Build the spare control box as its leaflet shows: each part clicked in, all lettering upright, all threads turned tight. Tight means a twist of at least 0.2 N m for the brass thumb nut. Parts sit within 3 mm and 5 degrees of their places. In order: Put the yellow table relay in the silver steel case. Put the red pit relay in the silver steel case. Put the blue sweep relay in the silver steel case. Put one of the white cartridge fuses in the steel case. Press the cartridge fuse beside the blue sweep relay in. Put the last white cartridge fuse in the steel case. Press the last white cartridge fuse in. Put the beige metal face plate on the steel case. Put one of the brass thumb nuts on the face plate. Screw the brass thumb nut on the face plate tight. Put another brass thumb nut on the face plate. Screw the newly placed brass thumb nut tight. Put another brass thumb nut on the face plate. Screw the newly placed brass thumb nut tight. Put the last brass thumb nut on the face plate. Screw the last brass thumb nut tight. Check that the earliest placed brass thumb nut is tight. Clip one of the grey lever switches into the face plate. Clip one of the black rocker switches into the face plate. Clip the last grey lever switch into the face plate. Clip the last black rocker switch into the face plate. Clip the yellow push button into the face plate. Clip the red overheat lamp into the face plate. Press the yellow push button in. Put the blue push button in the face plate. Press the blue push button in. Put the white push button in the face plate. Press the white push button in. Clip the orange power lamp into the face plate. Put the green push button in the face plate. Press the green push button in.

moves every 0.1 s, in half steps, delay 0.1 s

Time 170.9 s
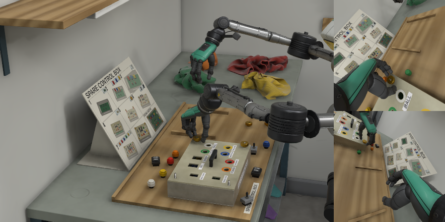C523 R533674757500600500422500437037t515521624i523572625m506573625r490540566l479539560e630649774 L521696674500600500562500421036t515479624i524428625m506428625r490460566l479461560e575644579

L500500498t500498500i499500500m500501500
Lt501490497i499503499m499504498r500500498l500500498
L500500498500502498500t502479492i498508497m499509495r500500497
L500498500500516500500t503474490i498512496m499512495r500500497l501500497
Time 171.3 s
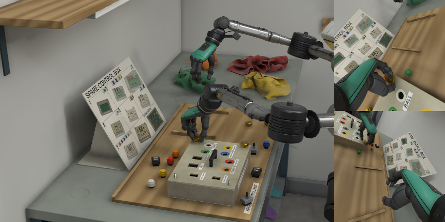C523 R533674757500600500422500437037t515521624i523572625m506573625r490540566l479539560e630649774 L521696674500600500562500421021t515470624i523435625m506434625r490460565l479461559e575644579

L500498500500532500500t501480493i499510497m500510496r500500497
L500498500502550500500t501477492i499512497m500512496r500500497l501499497
L500498500502560500500t499480493i499511497m500511497r500500497
L500498500500558500500t497476491i498514496m500511496r500500497l500500498
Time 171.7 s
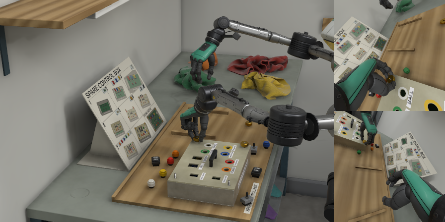C523 R533674757500600500422500437037t515521624i523572625m506573625r490540566l479539560e630649774 L521697674500600500543500410017t519468623i523436625m506437624r490460561l479461556e574647580

L502498502500550500500t496473488i498516494m500512494r500499497l500500498
L502498502500530500500t496472487i498517494m500512494l500500498
Lt495472488l500499498
Lr499499498
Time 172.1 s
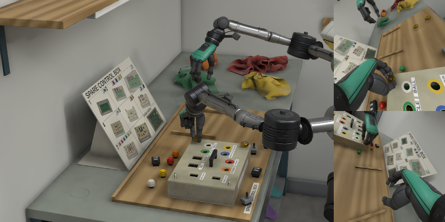C523 R533674757500600500422500437037t515521624i523572625m506573625r490540566l479539560e630649774 L521697673501600500510500401015t521467623i524436625m505439624r491459558l479460553e572651584

hold
L504498501500504500500t493473487m501511495r500499499l500499499
L504498501500512500500
L505498503500522500500t492473487r500498499e494498513
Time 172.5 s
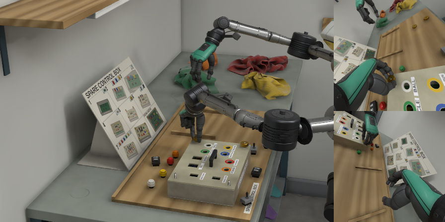C523 R533674757500600500422500437037t515521624i523572625m506573625r490540566l479539560e630649774 L521697673501600500509500400014t521466623i524436625m505439624r490458556l478459551e572651584

L505498503500530500500
L505498503500530500500
L505496503500520502500t491473488
hold
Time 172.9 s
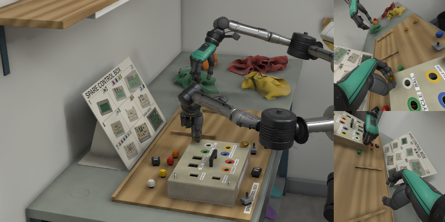C523 R533674757500600500422500437037t515521624i523572625m506573625r490540566l479539560e630649774 L520697673501600501491501400014t521467623i524436625m505440624r490457556l478459551e570652588

Lt490473488
hold
L507496503498504500500t489473488m501509496
L506498501498514500500
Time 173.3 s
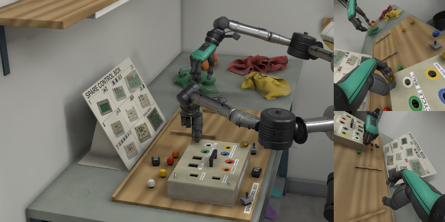C523 R533674757500600500422500437037t515521624i523572625m506573625r490540566l479539560e630649774 L520697674500600501488501401014t520467623i524436625m505440624r490457556l478459551e570652588

L506498501500524500500t489473487
L506498501500530500500
L506498501500532500500
L507498503498522500500
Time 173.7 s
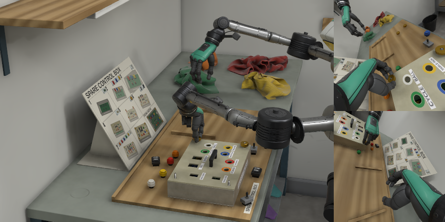C523 R533674757500600500422500437037t515521624i523572625m506573625r490540566l479539560e630649774 L520697674500600501472501404015t519467623i524435625m505440624r490457556l478459551e569653591

Lt489473487
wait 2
Lt494486495i499509497m501504498
Lt501500500i500501500m500501500
Lt500501500i500499500m500499500
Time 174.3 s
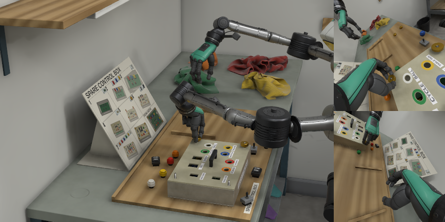C523 R533674757500600500422500437037t515521624i523572625m506573625r490540566l479539560e630649774 L520697674500600500467500406016t519468623i524435625m505440624r490457556l478459551e569654594

Lt499501500i500498500m500498500
L506498499t498501500i500498500m500496500
Lt498502499i500497500m500496500
Lt497508500i500493500m501490500r500502504l500500502
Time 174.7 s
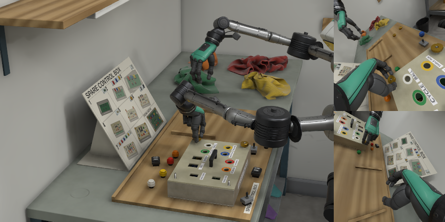C523 R533674757500600500422500437037t515521624i523572625m506573625r490540566l479539560e630649774 L521696674500600500466500406022t519471624i524433625m504437624r490457556l478459551e568654594

L500500498500500500500t496509500i500495500m502490501l500501503
Lt497506501m502493501r500502507l501502506
Lr500500504
Lr500500504l500500503
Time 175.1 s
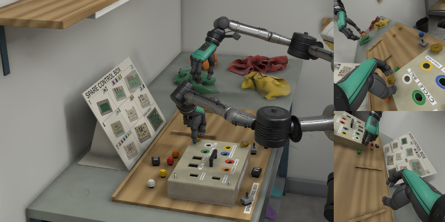C523 R533674757500600500422500437037t515521624i523572625m506573625r490540566l479539560e630649774 L521697674500600500466500406037t515480624i524427625m506427625r490459562l479460556e569654594

Ll500500502
L502496500r500500502l500500502
L500492500
L500486500r500501501
L500478500r500501501
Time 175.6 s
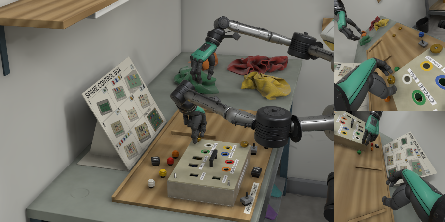C523 R533674757500600500422500437037t515521624i523572625m506573625r490540566l479539560e630649774 L521696674500600500466500406037t515480624i524427625m506427625r490459565l478460559e568654594

L500476500
L500480500
L502488500
L502494500
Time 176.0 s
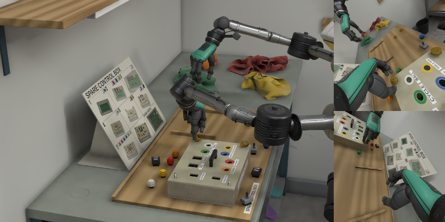C523 R533674757500600500422500437037t515521624i523572625m506573625r490540566l479539560e630649774 L521692674500600500466500406037t515480624i524427625m506427625r490460566l478460559e568652595

hold
hold
hold
L508496509t500497500i500501500m500501500e502490500
L520492518500498500500t500492499i499503500m500503500r500500498l501500499
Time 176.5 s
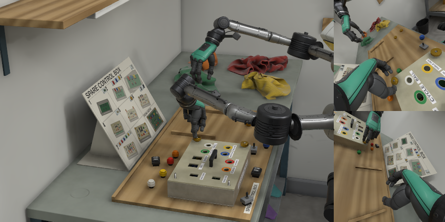C523 R533674757500600500422500437037t515521624i523572625m506573625r490540566l479539560e630649774 L521691674500600500466500406037t515480624i524427625m506427625r490460566l478460559e568652595

L542494537500496500500t500499500i500501500m500501500r500500501l500501501
L564500555500494500500t500502500i500499500m500499500r500500501
L577506568500494500500l500500501
L584508575500494500500m500499500e498490511
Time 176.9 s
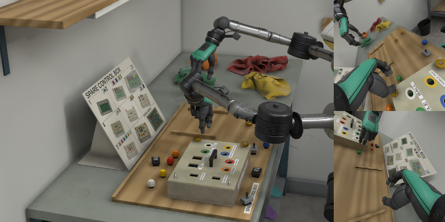C523 R533674757500600500422500437037t515521624i523572625m506573625r490540566l479539560e630649774 L530690681500600500468500405033t515477624i524429625m506429625r490460566l478461560e569650594

L587510577500494500500e497488517
L587510577502492500500e495488525
L587514577502492500500e494490532
L584514575500494500500e494488542
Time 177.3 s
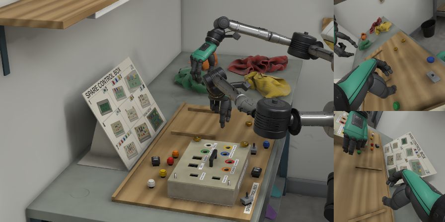C523 R533674757500600500422500437037t515521624i523572625m506573625r490540566l479539560e630649774 L548693698500600500473500404036t515478624i524428625m506428625r490460566l479461560e568648598

L584516575500494500500e495486548
L584516575502492500500e497486556
L586518575502492500500e500484561
L584516575502494500500e503480569
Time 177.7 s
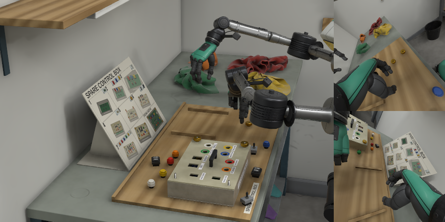C523 R533674757500600500422500437037t515521624i523572625m506573625r490540566l479539560e630649774 L567697714500600499478499402036t515478624i524428625m506428625r490460566l479461560e567645608

L584520573500494500500
L579524572500492500500
L567524562
L554524548502496500500
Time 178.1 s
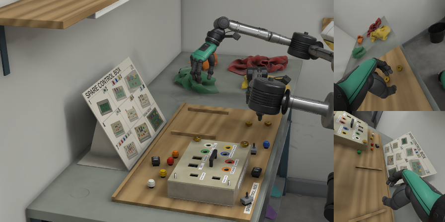C523 R533674757500600500422500437037t515521624i523572625m506573625r490540566l479539560e630649774 L585701730500600499483499401036t515478624i524428625m506428625r490460566l479461560e569642624

L534522528e509498535
L516518511
L505510503
hold
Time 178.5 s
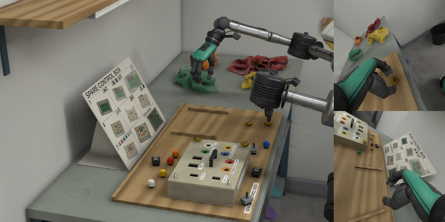C523 R533674757500600500422500437037t515521624i523572625m506573625r490540566l479539560e630649774 L593706737500600500485500401036t515478624i524428625m506428625r490460566l479461560e571641633

hold
L498506500
L496514501
L496518501
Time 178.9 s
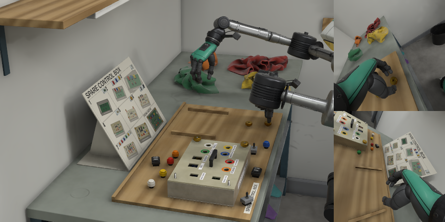C523 R533674757500600500422500437037t515521624i523572625m506573625r490540566l479539560e630649774 L593708738500600500485500401036t515478624i524428625m506428625r490460566l479461560e571642633

L500518500
L502516500
L502512500
hold
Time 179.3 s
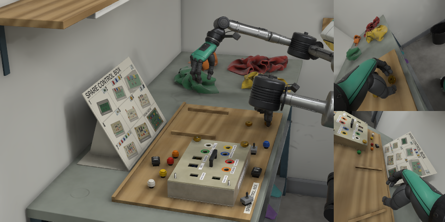C523 R533674757500600500422500437037t515521624i523572625m506573625r490540566l479539560e630649774 L593711738500600500485500401036t515478624i524428625m506428625r490460566l479461560e571644633

hold
hold
Lt500495500i500504500m500505500
hold
Li500504500m500505500
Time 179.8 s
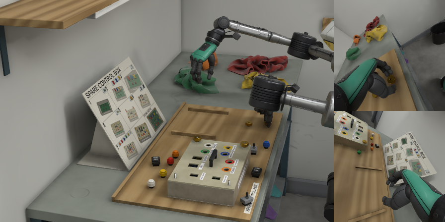C523 R533674757500600500422500437037t515521624i523572625m506573625r490540566l479539560e630649774 L593712738500600500485500401031t515476624i524430625m506430625r490460566l479461560e571644634

L500500500t500496500i500504500m500505500
Li500504500m500504500
Lt500496500i500504500m500505500
Lt500496500i500505500m500501500
